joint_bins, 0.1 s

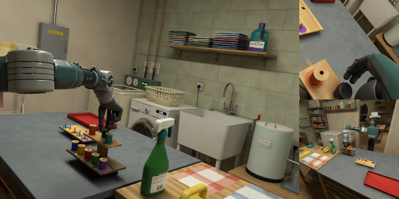R joints 125 68 -126 101 98 -49 7, 565 -286 170, -1 0 -100, 92 40 -1, 38, tips 15 20 124, 24 73 125, 6 73 126, -10 40 64, -22 39 58. Torso joints 678. Base. Camera -45 -1072 454, 72 68 -15, 69 -71 15

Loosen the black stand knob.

127 125 130 135 103 115 177 102 128 128 128 128 128 128 128 128 128 128 128 128 128 128 129 128 128 128 128
